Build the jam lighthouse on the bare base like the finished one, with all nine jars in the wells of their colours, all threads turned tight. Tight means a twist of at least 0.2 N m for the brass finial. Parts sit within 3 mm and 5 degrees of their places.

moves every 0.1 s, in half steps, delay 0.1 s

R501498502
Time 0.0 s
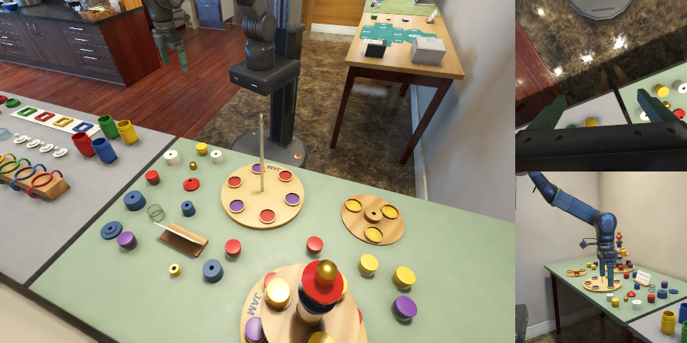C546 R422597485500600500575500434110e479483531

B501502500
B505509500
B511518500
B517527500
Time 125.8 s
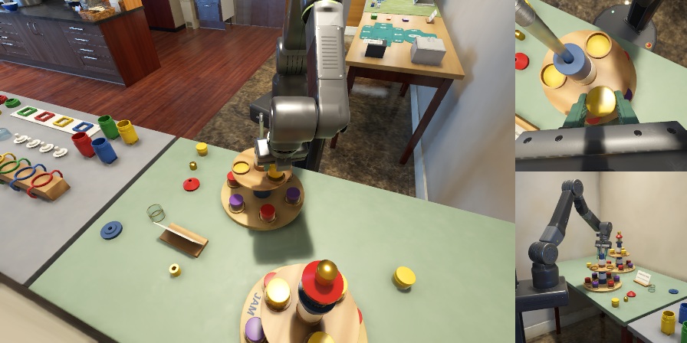C546 R511618364494591542599500515040e531499403

R499514503
hold
hold
hold
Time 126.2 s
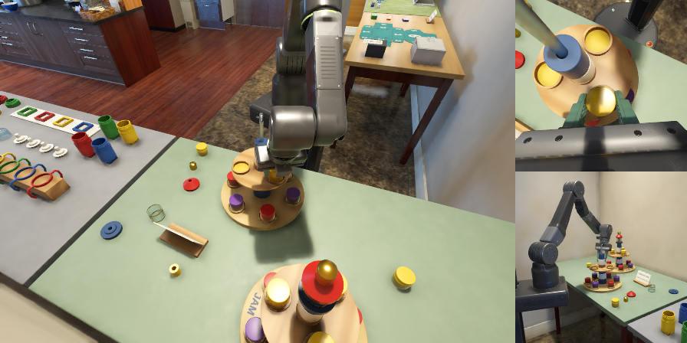C546 R511620364494591542599500515040e531500402

R501500502500500500511
hold
hold
R499498503
hold
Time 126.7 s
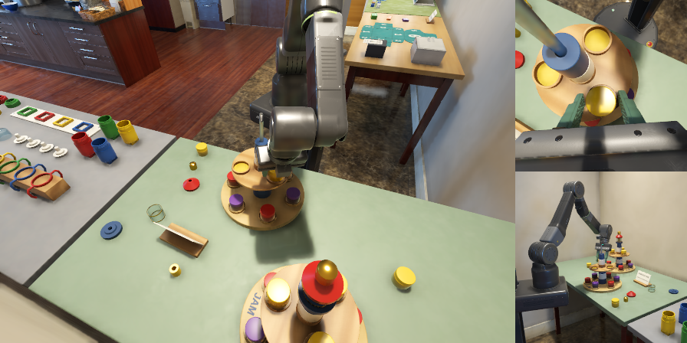C546 R511620364494591542599500515051e531500402

hold
R500490500
R501472497
R510464479496504500500
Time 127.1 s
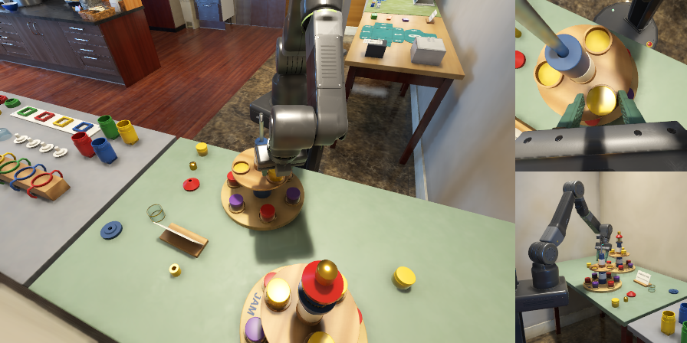C546 R511617364494591542599500515051e531499403

R526472454491510500500
R545494429486518498505
R561522410479526499500
R573540404473532500500
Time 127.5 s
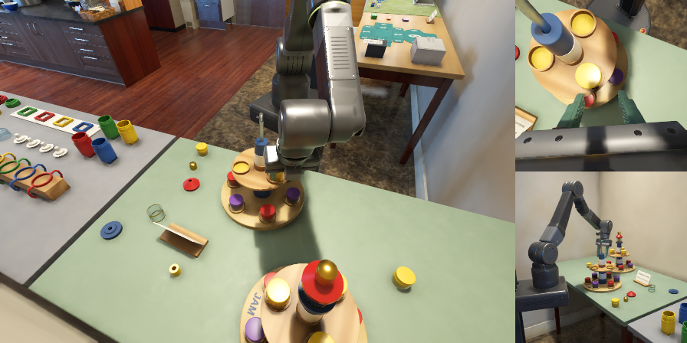C546 R520616349499594533600500502051e534501400

R582546408470536502500
R589546418469536504500
R596546428469534504500
R601542433473530504500
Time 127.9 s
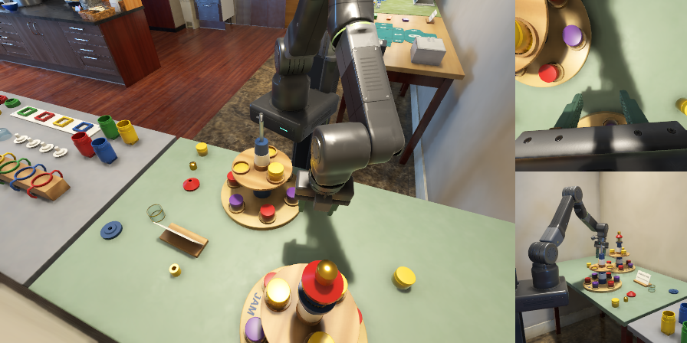C546 R539626331502599512597501476056e543507394

R604538435478526504500
R608534438485518505500
R610528442490510503500
R607524445
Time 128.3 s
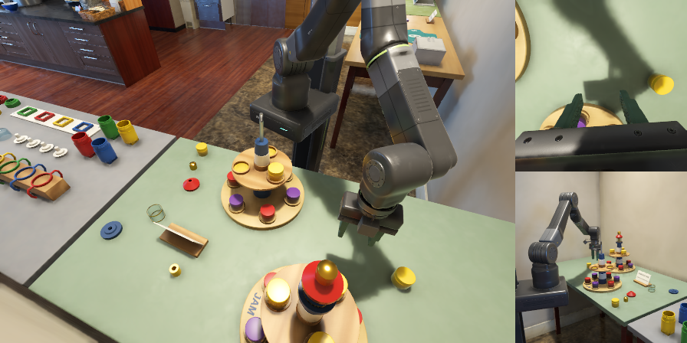C546 R562634317500600501593501463056e557517389

R601522448
R589522454
R571522463
R550524475
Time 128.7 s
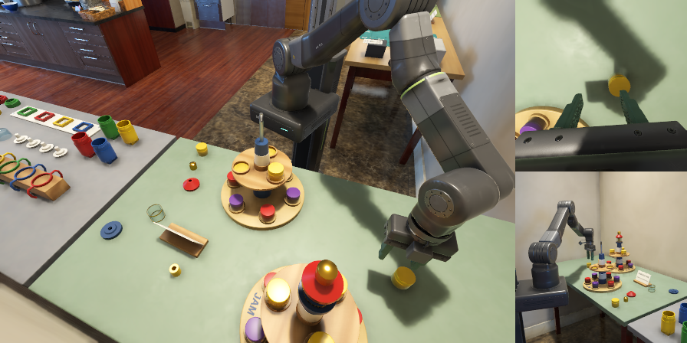C546 R581639307500600500593500463056e567529384

R531526485
R515520495
R504508500
hold
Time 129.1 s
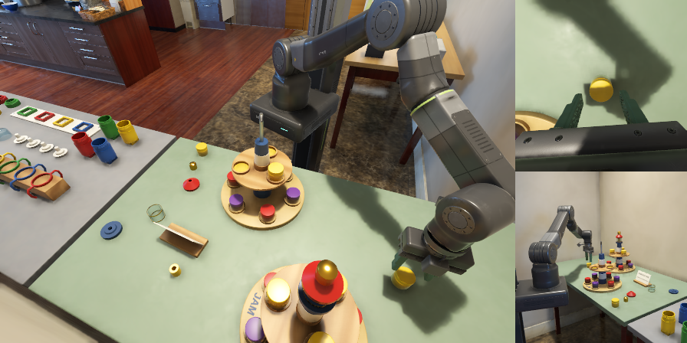C546 R586643305500600500593500463056e570534382

R499498503
hold
R498510501
R498528501
R501538502
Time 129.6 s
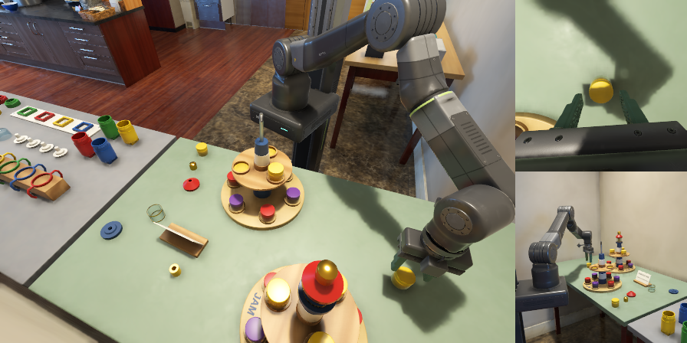C546 R585647305500600500593500463056e570536381

R501536502
R499530503
R499522503
R499514503500500500473
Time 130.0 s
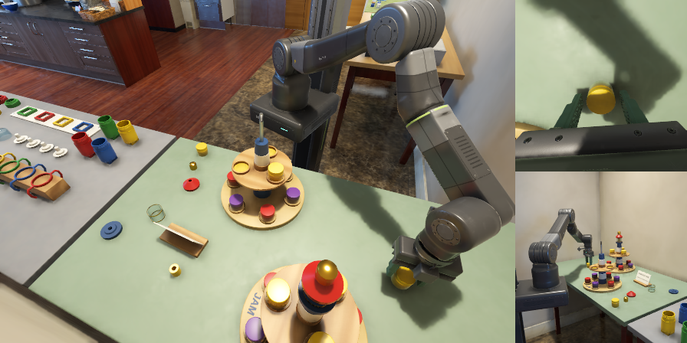C546 R586653305500600500593500463056e571540379

hold
hold
hold
hold
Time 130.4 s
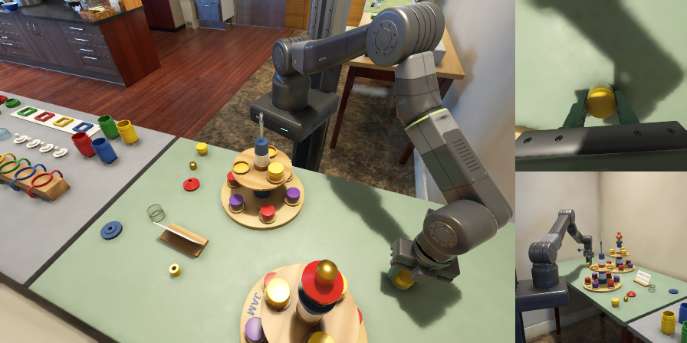C546 R585654305500600500593500463040e571541379

hold
R501488502
R501472502
R497452508
R489436519
R478428542
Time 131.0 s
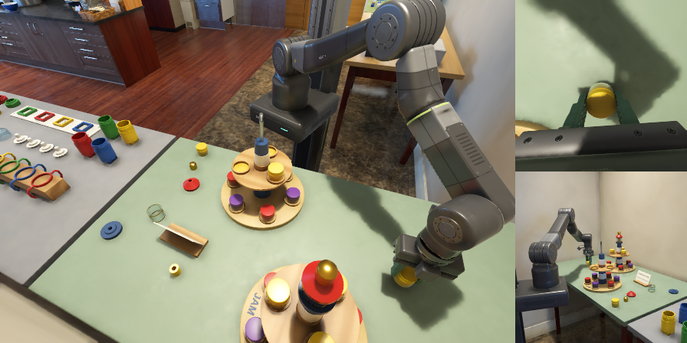C546 R585647306500600500593500463040e570534382

R466432570
R456442591
R449458601
R449470605
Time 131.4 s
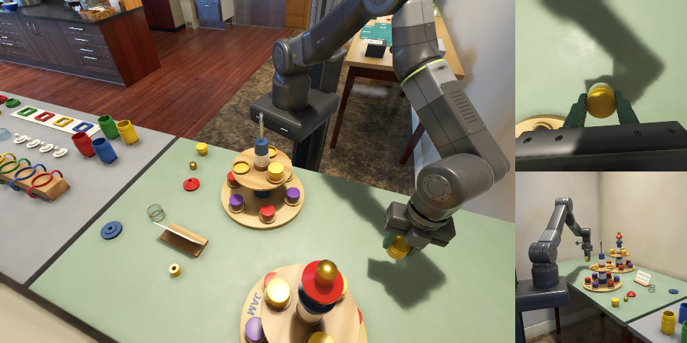C546 R577634321500600499593500463040e564514394

R448476608
R446476607
R443476606
R443476606
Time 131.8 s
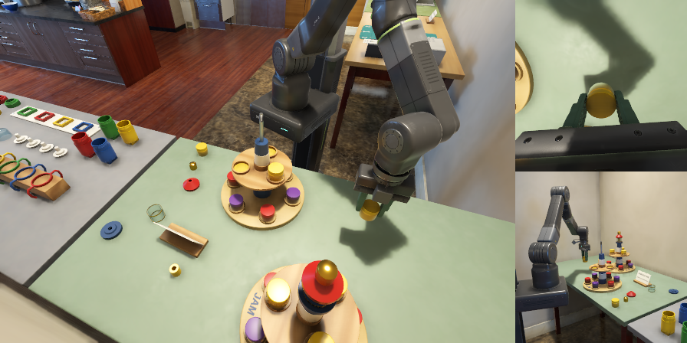C546 R566629344500600499593500463040e557500407

R442476604
R439474602
R434470597
R426468590
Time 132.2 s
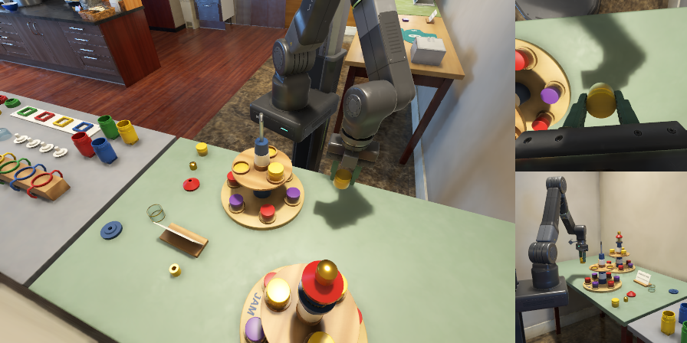C546 R553624365500600499593500463040e549488421

R416466579
R407464564
R398460550
R397462540
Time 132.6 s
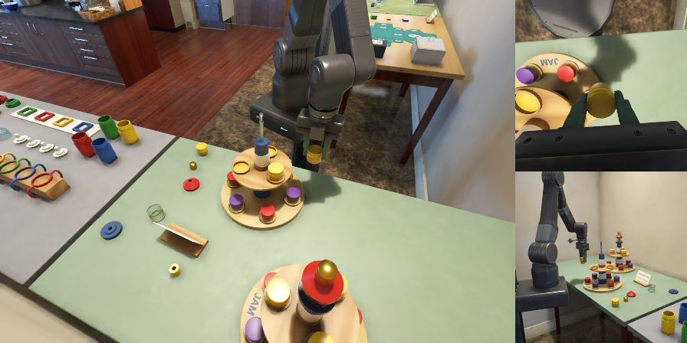C546 R535617381500600500593499463040e538481435

R400466532
R411474524
R427482518
R445496511
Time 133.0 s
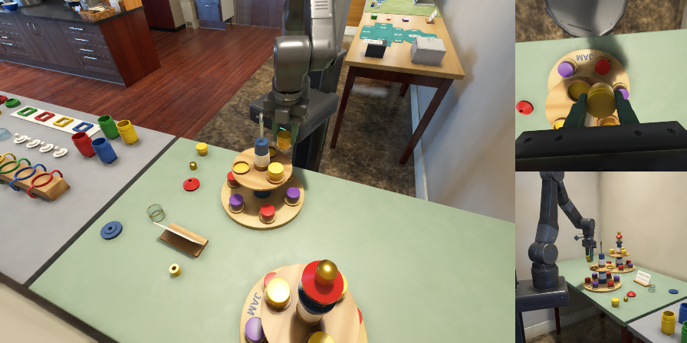C546 R515610388501600500593499463040e531479443

R463510507
R479514503
hold
R498500501
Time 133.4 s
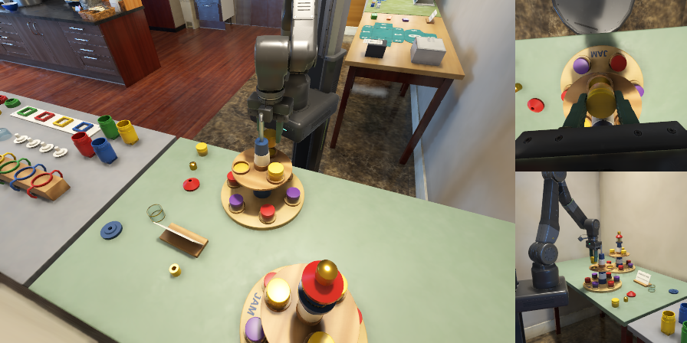C546 R508612389500600500593500463040e529479441

hold
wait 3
R500500500
hold
hold
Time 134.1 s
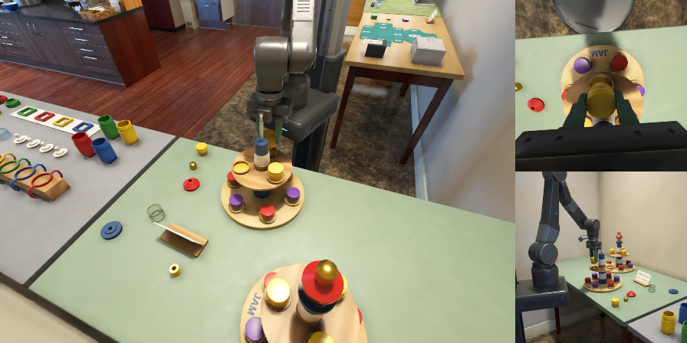C546 R508612389500600500593500463040e529479440

hold
R498514501
R498530501
R499534503
R501528502
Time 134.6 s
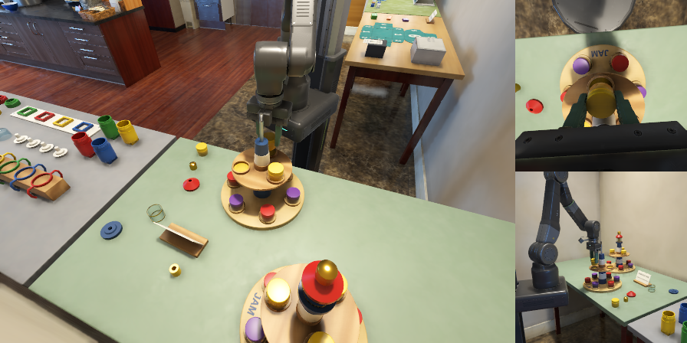C546 R508616389500600500593500463040e529481435

R501522502
R500516500
hold
R499502503
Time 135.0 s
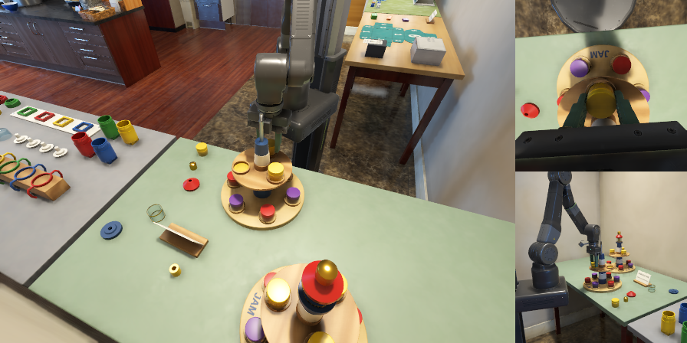C546 R508621389500600500593500463040e528483431

R499500503
hold
R501500502500500500511
hold
